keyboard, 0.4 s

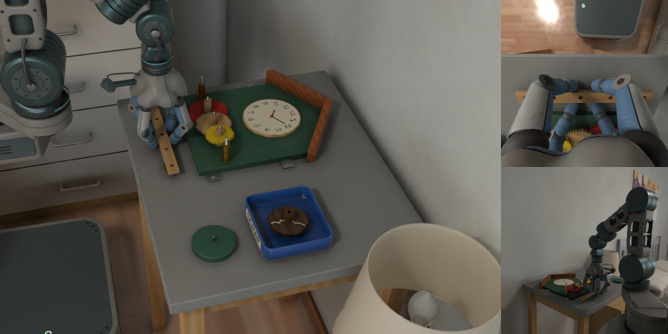R -149 927 1116, 0 100 0, 47 0 88, 40, tips 0 -30 157, 30 0 157, 0 29 158, -29 0 157. Base. Camera 937, 3 67 74, 100 -4 0

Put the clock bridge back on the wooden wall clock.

> x22 thumb 0 4 -2 index -8 0 -2 middle 0 -7 -3 ring 7 0 -3
